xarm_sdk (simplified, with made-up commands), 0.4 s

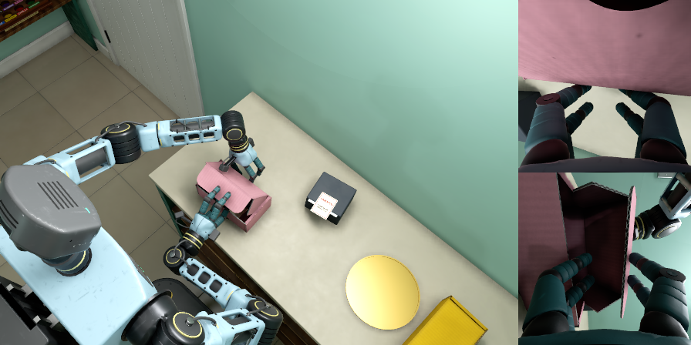R 432 11 116, 99 16 3, -3 0 100, 48, tips 18 -24 131, 19 40 130, -19 41 131, -19 -23 131. L 569 34 58, 0 -25 -97, -1 97 -25, 34, tips 18 25 131, 19 -25 131, -19 -25 131, -19 25 131. Base. Camera 111 -406 1270, 35 30 -89, 66 -75 1
right.set_servo_cartesian([431.6, 10.8, 115.9, 88.1, 0.4, 99.0])
right.set_gripper_position(366)
right.move_thumb(18.3, -24.3, 130.6)
right.move_index(18.6, 40.0, 130.4)
right.move_middle(-18.6, 41.3, 130.7)
right.move_ring(-18.6, -23.2, 130.5)
left.set_servo_cartesian([568.5, 33.6, 57.7, -165.3, 0.0, -179.2])
left.set_gripper_position(256)
left.move_thumb(18.4, 24.7, 131.2)
left.move_index(18.6, -25.1, 131.1)
left.move_middle(-18.6, -24.9, 131.3)
left.move_ring(-18.6, 24.9, 130.8)
base.move(0.0, 0.0, 0.0)

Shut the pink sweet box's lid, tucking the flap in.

right.set_servo_cartesian([425.9, 11.2, 105.8, 108.1, -0.8, 95.1])
right.set_gripper_position(297)
right.move_thumb(18.2, -24.7, 130.3)
right.move_index(18.6, 30.2, 131.0)
right.move_middle(-18.6, 28.8, 130.9)
right.move_ring(-18.6, -27.2, 131.5)
left.set_servo_cartesian([568.2, 33.4, 57.2, -165.3, -0.1, -179.2])
left.set_gripper_position(266)
left.move_thumb(18.7, 25.2, 131.2)
left.move_index(18.6, -26.4, 131.9)
left.move_middle(-18.6, -25.8, 131.2)
left.move_ring(-18.6, 25.0, 130.8)
base.move(0.1, -0.1, 0.0)
